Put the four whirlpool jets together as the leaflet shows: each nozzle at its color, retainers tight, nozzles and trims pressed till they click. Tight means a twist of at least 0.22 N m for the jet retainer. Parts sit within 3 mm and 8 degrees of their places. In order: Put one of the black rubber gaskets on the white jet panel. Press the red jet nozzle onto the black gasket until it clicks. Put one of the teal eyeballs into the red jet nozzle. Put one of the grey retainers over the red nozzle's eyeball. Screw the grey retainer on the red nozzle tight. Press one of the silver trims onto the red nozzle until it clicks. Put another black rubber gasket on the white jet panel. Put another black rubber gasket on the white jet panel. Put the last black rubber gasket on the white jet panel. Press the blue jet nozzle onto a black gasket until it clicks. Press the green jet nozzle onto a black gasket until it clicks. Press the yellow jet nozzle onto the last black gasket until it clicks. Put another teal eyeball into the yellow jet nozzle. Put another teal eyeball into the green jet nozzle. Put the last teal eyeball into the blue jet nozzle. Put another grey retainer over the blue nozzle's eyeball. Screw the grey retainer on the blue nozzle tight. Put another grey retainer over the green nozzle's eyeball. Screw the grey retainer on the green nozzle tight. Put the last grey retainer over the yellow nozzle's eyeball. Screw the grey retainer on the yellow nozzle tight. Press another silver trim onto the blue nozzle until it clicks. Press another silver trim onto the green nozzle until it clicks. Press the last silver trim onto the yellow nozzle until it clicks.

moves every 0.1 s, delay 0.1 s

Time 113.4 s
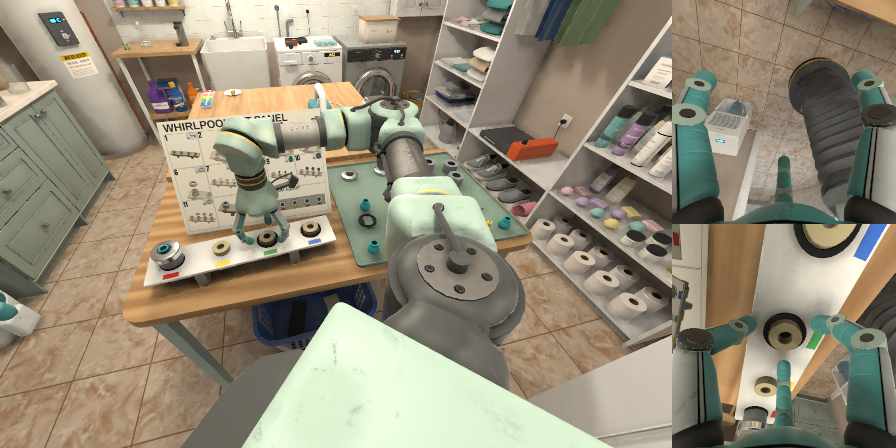C545 R459617359500600500507500400066t500459646i535520646m465520646e529556368 L391574268500600500551500586142t500582647i571459647m429459647e384523198 E441545

R546477518500518500500
R555485522500519500500
R560491524500520500500
R560495524500519500500
R561497524500519499500
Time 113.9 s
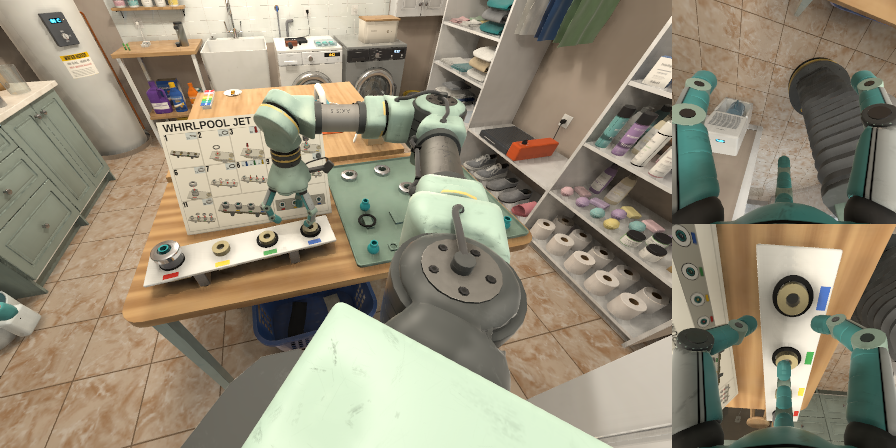C545 R479609367500600500481500402066t500459646i535520646m465520646e547553365 L391574268500600500551500586142t500582647i571459647m429459647e384523198 E441545

R561499524500519499500
R561501525500519499500
R561506525500520500500
R560512524500519500500
R558517523501519500500
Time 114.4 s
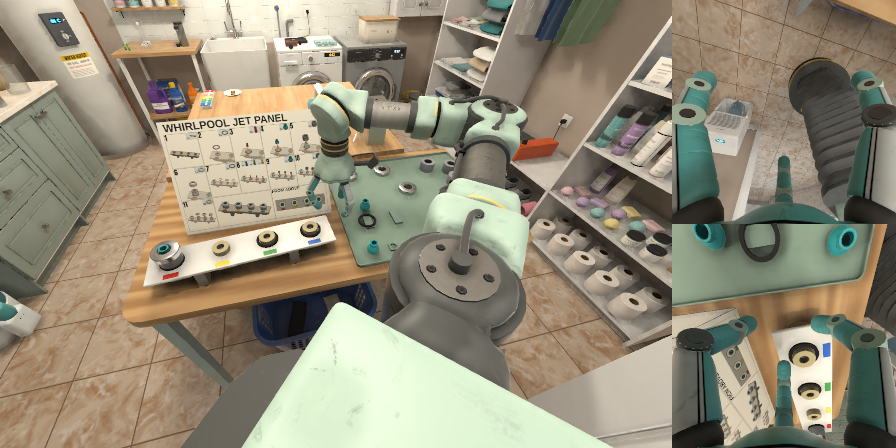C545 R503610378500600499456499410066t500459646i535520646m465520646e568553357 L391574268500600500551500586142t500582647i571459647m429459647e384523198 E441545

R554520522501519500500e530502481
R546519519501518500500e523504484 Le500502502
R536516514500514500500
R524510509500509500500
R513506504
